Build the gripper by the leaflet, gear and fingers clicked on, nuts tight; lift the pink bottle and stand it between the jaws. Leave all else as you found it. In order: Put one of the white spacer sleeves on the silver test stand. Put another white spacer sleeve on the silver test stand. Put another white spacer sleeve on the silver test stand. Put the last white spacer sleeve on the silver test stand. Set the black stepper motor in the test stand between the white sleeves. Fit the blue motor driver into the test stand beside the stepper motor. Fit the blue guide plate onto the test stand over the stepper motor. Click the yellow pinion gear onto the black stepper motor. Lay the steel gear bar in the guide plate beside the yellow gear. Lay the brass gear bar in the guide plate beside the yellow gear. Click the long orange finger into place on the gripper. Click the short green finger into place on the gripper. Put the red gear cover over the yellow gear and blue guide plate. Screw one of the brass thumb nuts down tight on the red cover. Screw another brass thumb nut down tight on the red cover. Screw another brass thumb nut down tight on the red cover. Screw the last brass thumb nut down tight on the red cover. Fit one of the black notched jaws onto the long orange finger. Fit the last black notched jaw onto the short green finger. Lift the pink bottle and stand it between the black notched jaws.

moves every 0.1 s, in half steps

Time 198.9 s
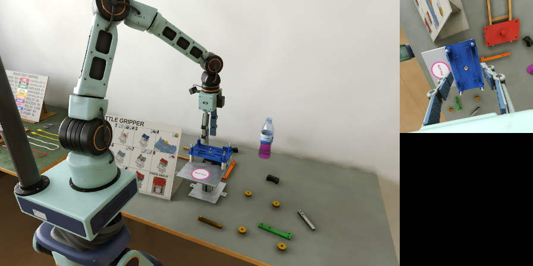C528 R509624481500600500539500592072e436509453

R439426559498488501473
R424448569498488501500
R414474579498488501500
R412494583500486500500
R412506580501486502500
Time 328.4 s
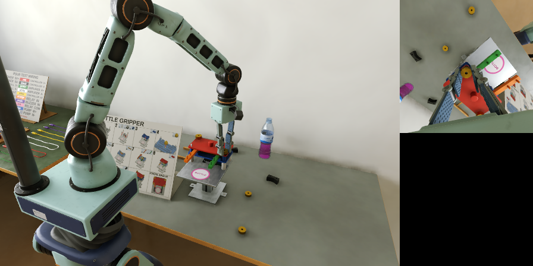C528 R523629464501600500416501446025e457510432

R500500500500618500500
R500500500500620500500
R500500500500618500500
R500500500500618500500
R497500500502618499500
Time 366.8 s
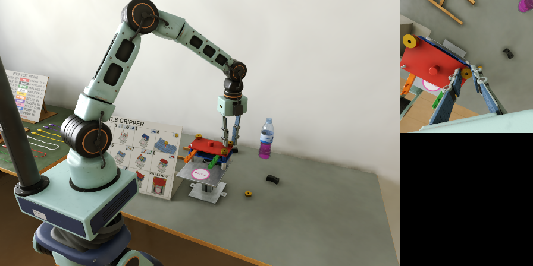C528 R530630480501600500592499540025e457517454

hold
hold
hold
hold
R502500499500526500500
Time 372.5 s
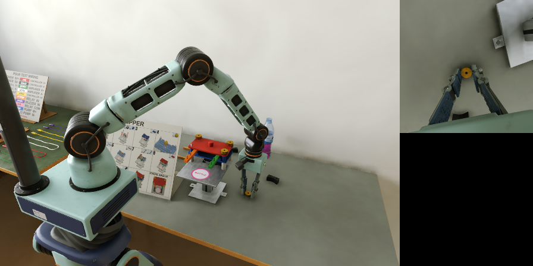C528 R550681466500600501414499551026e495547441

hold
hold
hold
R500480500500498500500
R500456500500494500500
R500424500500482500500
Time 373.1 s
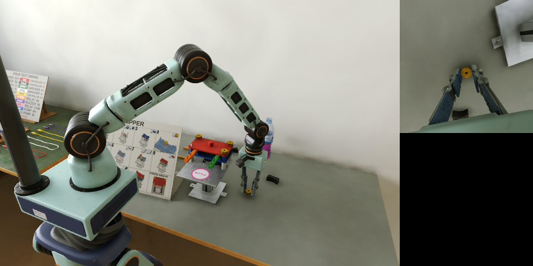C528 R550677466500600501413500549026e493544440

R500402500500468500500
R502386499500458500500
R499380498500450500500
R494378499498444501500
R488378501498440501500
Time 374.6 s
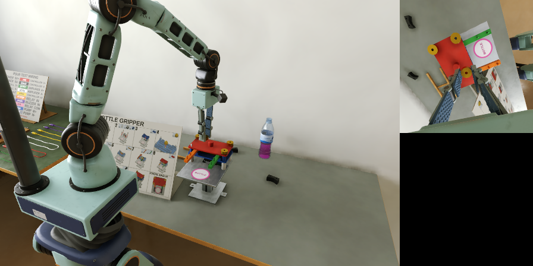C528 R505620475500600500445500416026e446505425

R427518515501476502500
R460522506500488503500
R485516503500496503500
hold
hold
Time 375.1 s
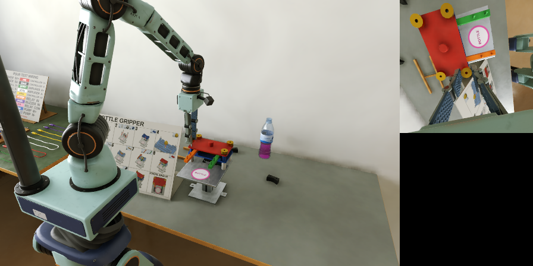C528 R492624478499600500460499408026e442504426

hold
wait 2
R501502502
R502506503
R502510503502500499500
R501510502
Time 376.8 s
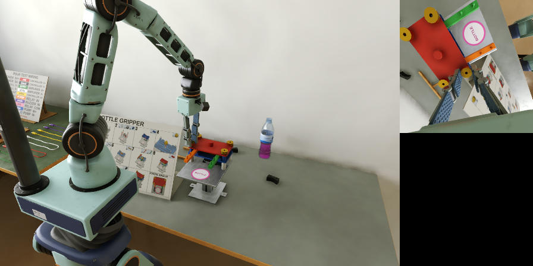C528 R492628478500600500438500421026e444505427

R500504500498612501500
R500504500498618501500
R500504500498620501500
R500504500498620501500e501502504
R500504500498618501500
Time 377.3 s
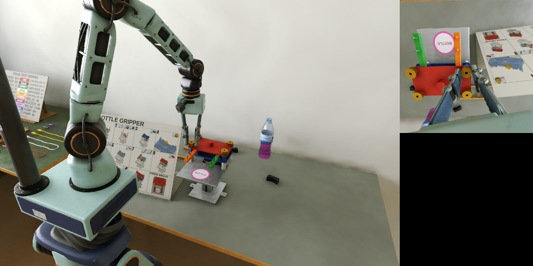C528 R492628478500600500404500528026e442504429

R500504500498618501500
R500504500498620501500
R500504500500620500500
R500504500500620500500
R500504500500620500500
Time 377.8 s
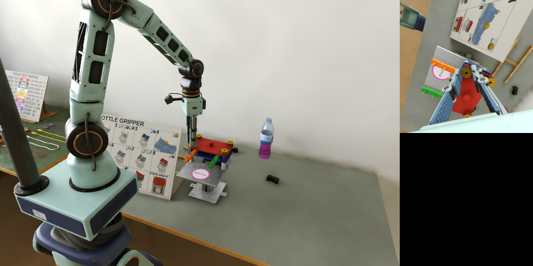C528 R492628478500600500471500596026e441504431

R500504500498620501500
R500504500500618503500
R500504500500620500500
R500504500500620500500
R500504500498620501500
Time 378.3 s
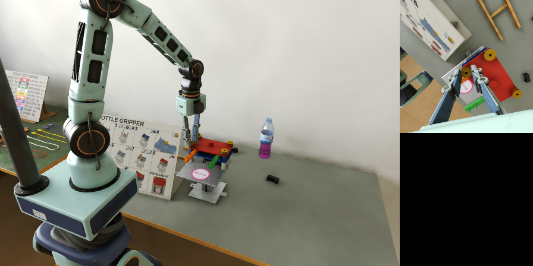C528 R492628478500600501580500560026e439504433

R500504500498620501500
R500504500498620501500
R500504500500620500500e502502503
R501504502498616501500
R501504502498606501500
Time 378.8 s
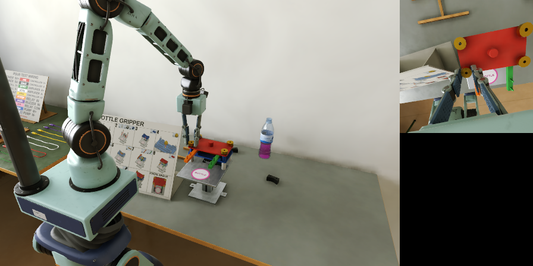C528 R492628478500600500590500457026e439504434

R501504502500586500500
R500504500500552500500
hold
hold
hold
R500500500
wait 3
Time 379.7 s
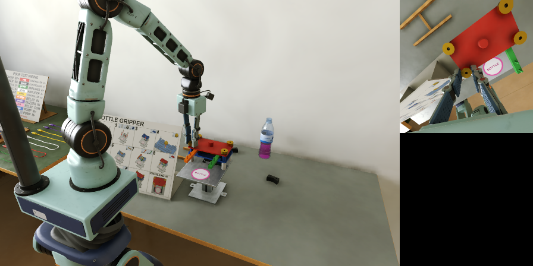C528 R492628478500600500573500431026e438504435

R500502500500468500510
R500504500500432500509
R500504500502406499500
R500502500502394499500
R500500500500388500500
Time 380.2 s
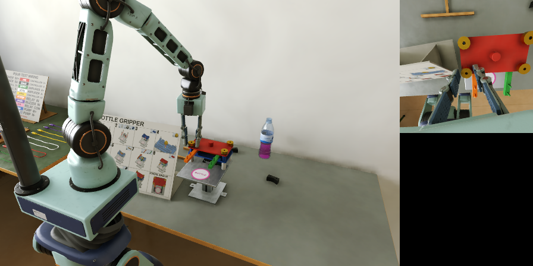C528 R492629478500600500599500488035e439504434

R501500502500386500500
R501500502502386499500
R500500500502386499500
R499500498500384500500
R500500500500388500500
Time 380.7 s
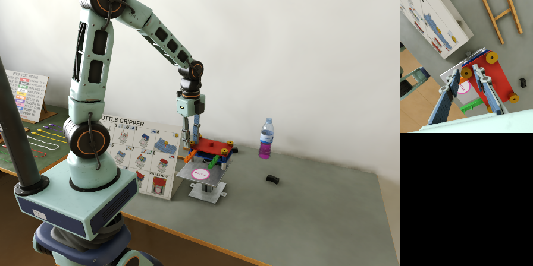C528 R492629478500600500557500582035e440504433

R500500500500388500500
R500500500500388500500
R500500500501386502500e509500489
R500500500503386500500
R502500499502386499500
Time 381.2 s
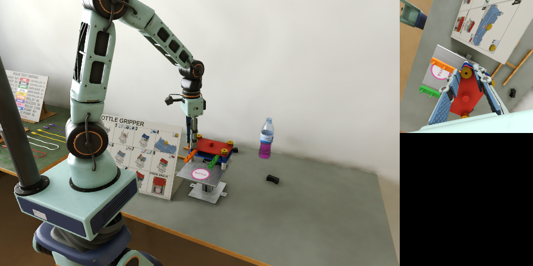C528 R492629478500600500467500594035e441504431

R500500500500386500500
R500500500500386500500
R500500500502388499500
R499500498502388499500
R500500500500386500500
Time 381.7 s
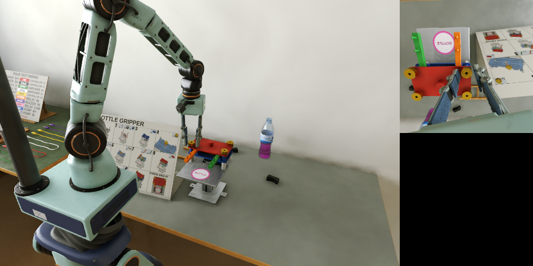C528 R492628478500600501400500506035e443504429

R500502500500386500500e513502488
R500500500502384499500
R500500500502386499500
R498500501502386499500
R500500500500386500500
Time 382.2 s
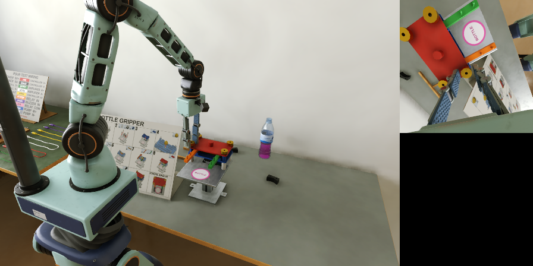C528 R492629479500600501447500415035e445505427

R502500499500388500500
R500500500502402499500
R500500500502426499480
R500500500500486500500
R500500500498550501500
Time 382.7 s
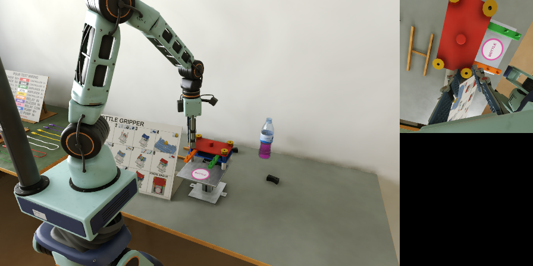C528 R492629478500600500514500401027e447505425

R500500500500592500500
R500500500500608500500
R500500500498614501500
R500500500498616501500
R500500500498616501500
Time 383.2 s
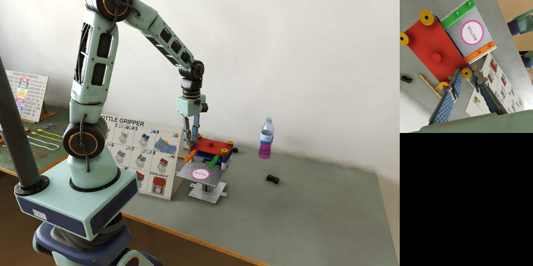C528 R492629478500600500426500433025e444505428

R500500500498616501500
R500500500498616501500
R500500500498616501500
R500500500498616501500e500500503
R500500500498616501500
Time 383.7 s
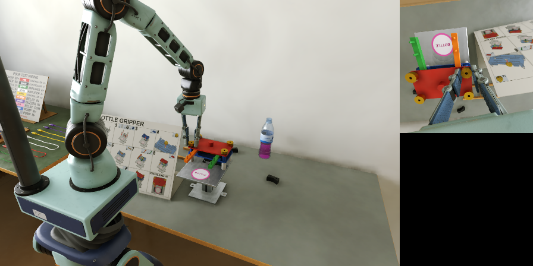C528 R492629478500600500403500524025e442504430

R500500500500616500500
R500500500500616500500
R500500500498616501500
R500500500498616501500
R500500500500616500500
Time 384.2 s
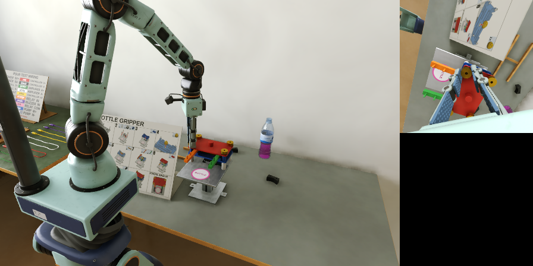C528 R492629478500600500487500599025e441504432

R500500500500616500500
R500500500498616501500
R500500500498616501500
R500500500498618501500
R500500500498616501500
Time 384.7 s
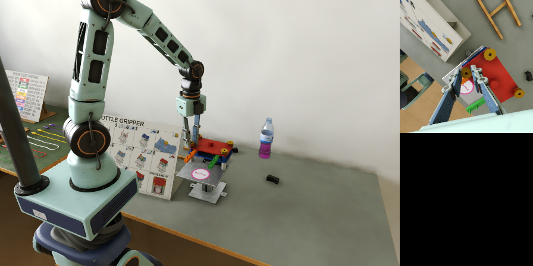C528 R492629478500600500582500558025e439504434

R500500500498616501500
R500500500498612501500
R500500500498602501500
R500500500500582500500
R500500500500548500500
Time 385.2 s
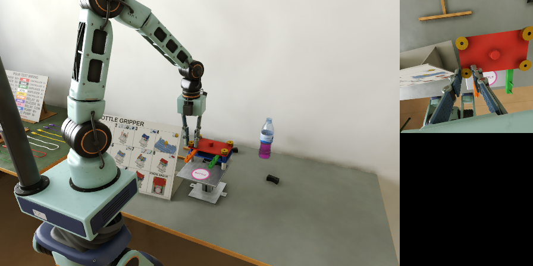C528 R492629478500600500594500466025e438504435

R500500500500518500500
hold
hold
R500500500500466500510e508500494
R500500500500430500509
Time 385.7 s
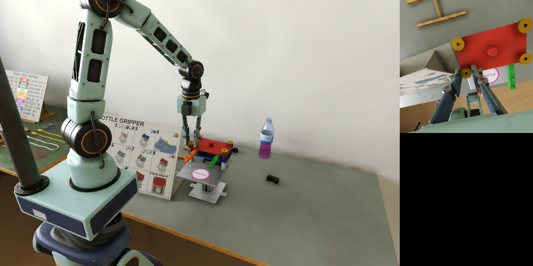C528 R492629478500600500594500467027e438504435

R500500500500404500500
R500500500500392500500
R500500500502384499500
R500500500502382499500
R500500500500384500500
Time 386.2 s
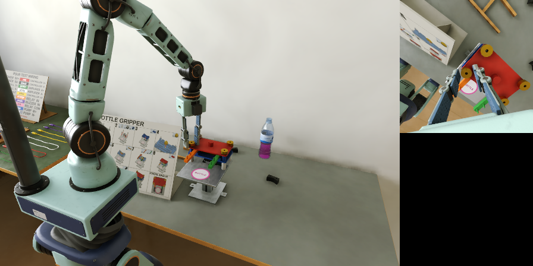C528 R492629478500600500585500553035e440504433

R501500502500386500500
R500500500500384500500
R499500498500382500500
R500500500501382502500
R500500500501386502500
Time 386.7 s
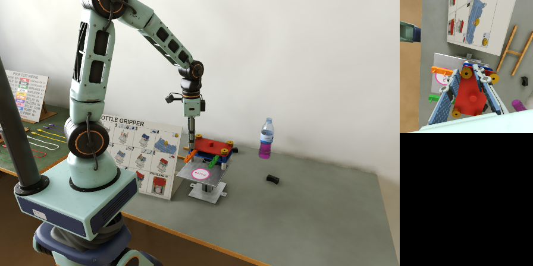C528 R492629478500600500482500598035e441504432

R500500500502386499500e508500487
R499500498502384499500
R500500500502384499500
R501500502500384500500
R500500500500384500500
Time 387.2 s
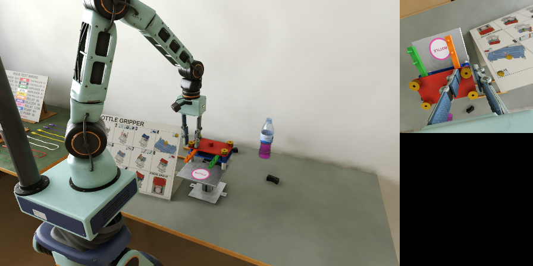C528 R492629478500600500405500530035e443504430

R500500500500384500500
R499500498502384499500
R500500500502384499500
R500500500502384499500
R500500500500384500500e513504488
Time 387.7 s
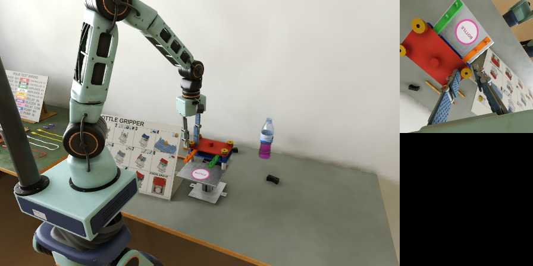C528 R492629478500600500422500438035e444505428

R500500500500384500500
R500500500502386499500
R500500500502398499500
R500500500500424500480
R502500499500486500500
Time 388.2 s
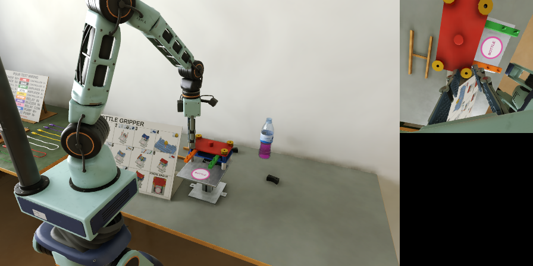C528 R492629478500600500516500401034e447505425

R500500500500550500500
R498500501500592500500
R500500500498610501500
R500500500498616501500
R500500500498618501500
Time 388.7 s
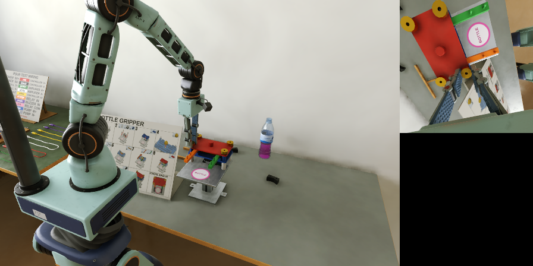C528 R492629478500600500442500419024e445505427

R500500500498618501500
R500500500498618501500
R500500500498616501500
R500500500498616501500
R500500500498616501500
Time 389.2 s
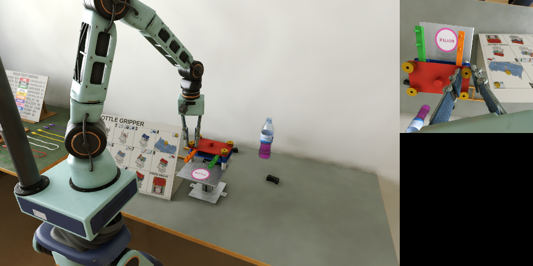C528 R492629478500600500401500515024e442504430

R500500500498616501500
R500500500500616503500e501500502
R500500500500616503500
R500500500498618501500
R500500500498618501500
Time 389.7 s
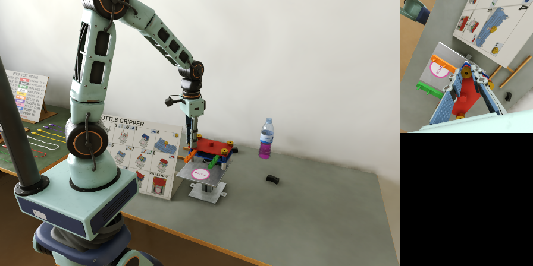C528 R492629478500600500468500595024e441504431

R500500500500616500500
R500500500500618500500
R500500500498618501500
R500500500498616501500
R500500500498618501500
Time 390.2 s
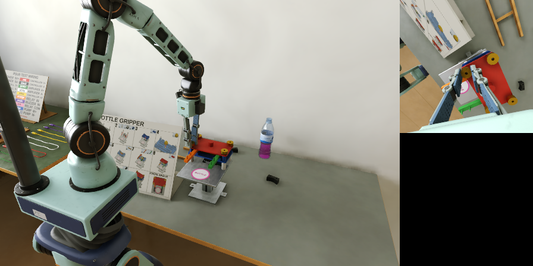C528 R492629478500600500570500571024e440504433

R500500500498616501500
R500500500498618501500
R500500500498616501500
R500500500498602501500
R501500502500584503500
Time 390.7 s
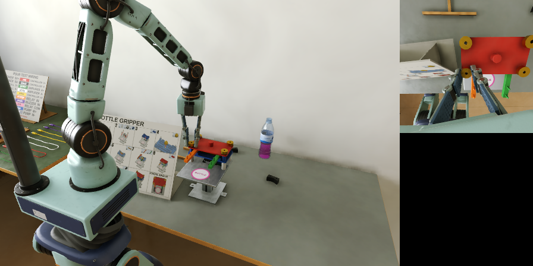C528 R492629478500600500597500476024e438504435

R501500502500550503500
R500500500500518500500
hold
hold
R500500500500466500511
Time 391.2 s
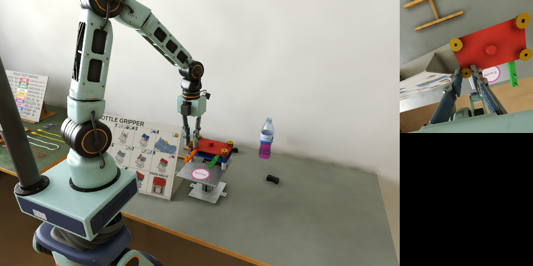C528 R492629478500600500589500454024e438504436

R500500500500428500500e509500491
R500500500502402499500
R500500500502390499500
R498500501500386500500
R500500500500384500500
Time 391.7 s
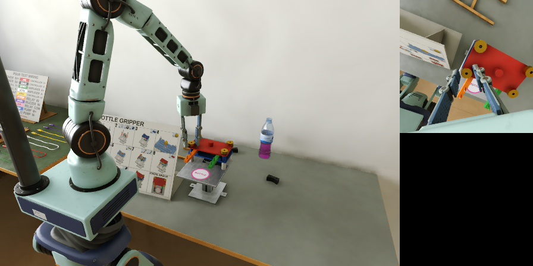C528 R492629478500600500592500540035e440504434

R502500499503384500500
R500500500503382500500
R500500500500384500500
R500500500499384498500
R500500500502384499500
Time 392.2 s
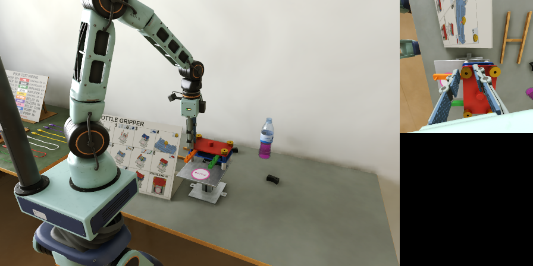C528 R492629478500600500507500600035e441504432

R500500500502382499500
R500500500500384500500
R500500500500382500500e512502489
R500500500500384500500
R502500499502384499500
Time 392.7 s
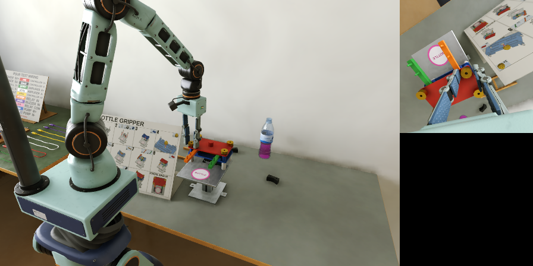C528 R492629478500600500414500551035e443505430

R498500501502384499500
R500500500500382500500
R500500500500384500500
R500502500500384500500
R499500498502382499500
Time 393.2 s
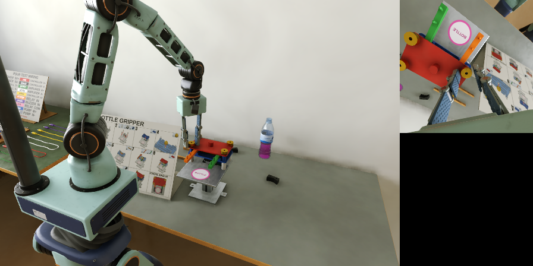C528 R492629478500600500415500447035e444505428

R500500500502384499500
R500500500500384500500e514502485
R500500500500386500500
R502500499500398500500
R500500500500422500480
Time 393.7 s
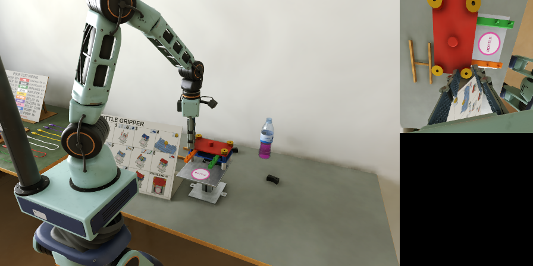C528 R492629478500600500495500400035e447505425

R500500500500484500500
R500500500500552500500
R500500500500592500500
R500500500500610500500
R500500500500616500500
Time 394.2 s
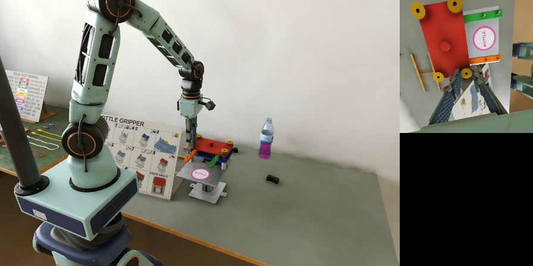C528 R492629478500600500461500408025e446505427

R500500500498618501500
R500500500498616501500
R500500500498616501500
R500500500498618501500
R500500500498618501500
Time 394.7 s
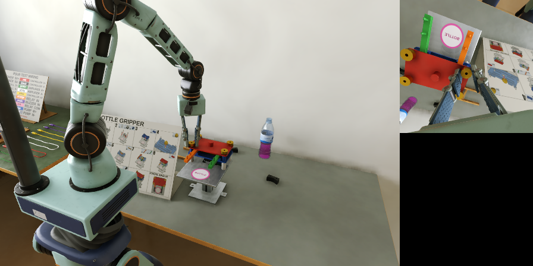C528 R492629478500600500400500493025e443505429

R500500500498616501500
R500500500500618500500
R500500500500618500500
R500500500498616501500
R500500500500616503500e501500502
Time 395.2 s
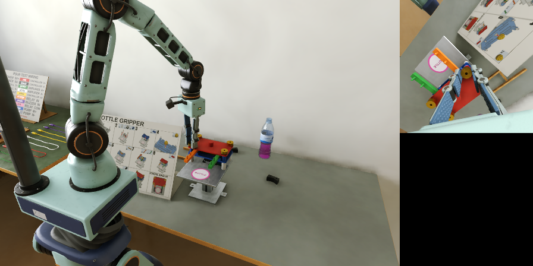C528 R492629478500600500448500586025e441504432

R500500500500616500500
R500500500500616500500
R500500500500618500500
R500500500498618501500
R500500500498618501500
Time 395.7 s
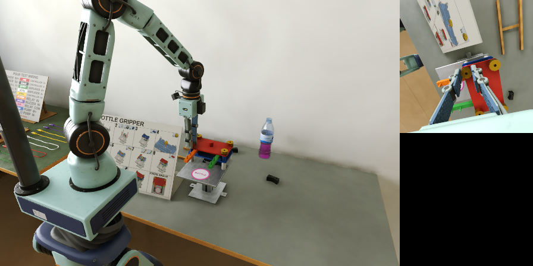C528 R492629478500600501542499591025e440504433

R500500500498618501500
R500500500498616501500
R500500500498616501500
R500500500498614501500
R500500500498602501500
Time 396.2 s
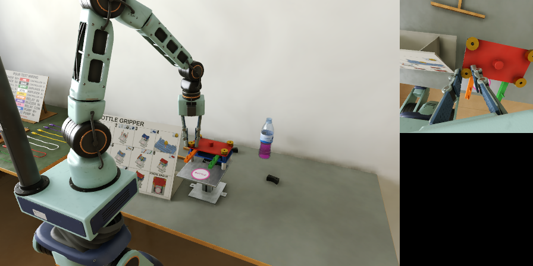C528 R492629478500600500600500504025e439504435

R500500500500584500500
R500500500500550500500
hold
hold
hold
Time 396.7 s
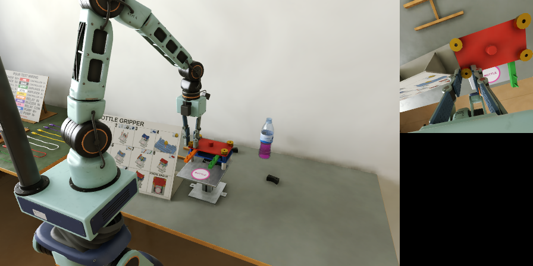C528 R492629478500600500589500455025e438504436

R500500500500466500510
R500500500500430500500
R500500500500404500500
R500500500500390500500e509500489
R500500500502384499500
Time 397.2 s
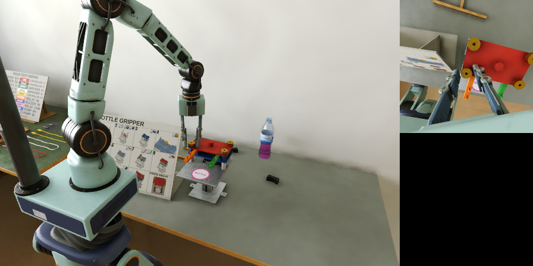C528 R492629478500600500598500519035e439504435

R502500499503384500500
R500500500500384500500
R500500500500384500500
R498500501500384500500
R500500500502384499500
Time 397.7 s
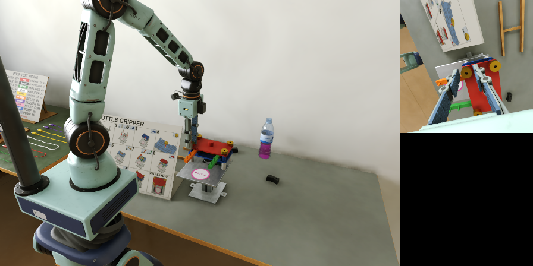C528 R492629478500600500528500596035e441504433

R500500500502382499500
R500500500500382500500
R500500500500384500500
R500500500500384500500
R500500500500384500500e512500489
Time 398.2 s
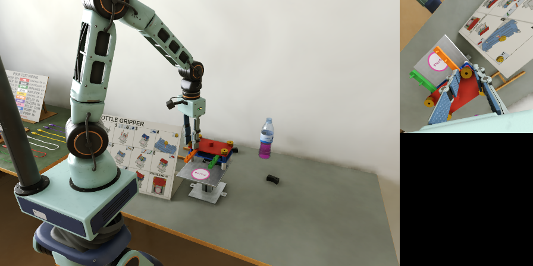C528 R492629478500600500435500576035e442504431

R500500500500384500500
R502500499503382500500
R500500500503382500500
R500500500502384499500
R500500500499384498500
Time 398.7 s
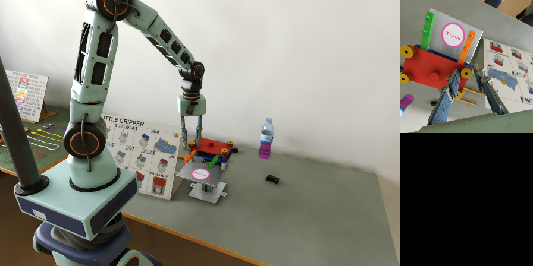C528 R492629478500600501406500467035e444505429

R500500500500384500500
R500500500502382499500
R499500498502384499500
R499500498500386500500e514504485
R500500500500398500500
